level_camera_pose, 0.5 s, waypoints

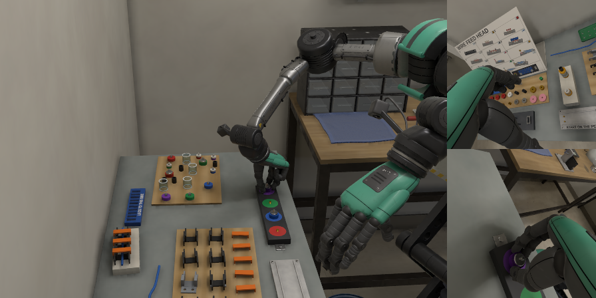R 116 794 1291, -1 100 1, 73 0 69, 17, tips 13 30 124, 25 61 125, 6 62 125, -10 42 57, -22 41 51. L 194 506 655, 0 100 0, 90 0 44, 96, tips 15 12 123, 21 -106 124, 4 -106 125, -13 -107 122, -28 -104 102. Base. Camera 827, 0 47 89, 100 0 0
R529699573499600501573500569017t500500500i500500500m500500500r500500500l500500500 L549626414500600500590500544096t500500500i500500500m500500500r500500500l500500500 B500500500

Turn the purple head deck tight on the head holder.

R529699573500600499594500467002t505518494i497491497m500493497r500501499l501500500
